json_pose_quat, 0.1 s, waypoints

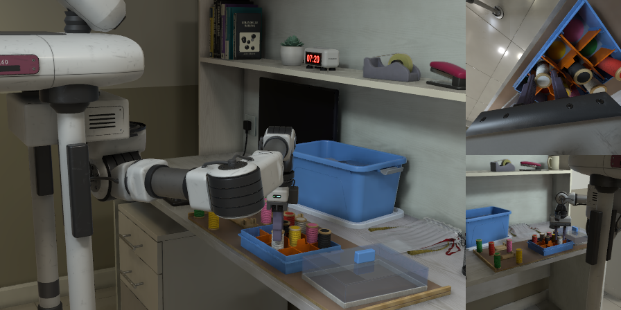R 604 -87 80, 1 0 -100, 61 80 1, 30. Base. Camera -170 -1272 579, 47 86 -22, 88 -48 1
{"arm": {"position": [0.604, -0.087, 0.080], "rotation": [0.004, 0.320, 0.947, 0.003], "gripper": 0.030}, "base": [0.000, 0.000, 0.000]}

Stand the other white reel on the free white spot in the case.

{"arm": {"rotation": [0.005, 0.321, 0.947, 0.001], "gripper": 0.041}, "base": [0.000, 0.000, 0.001]}
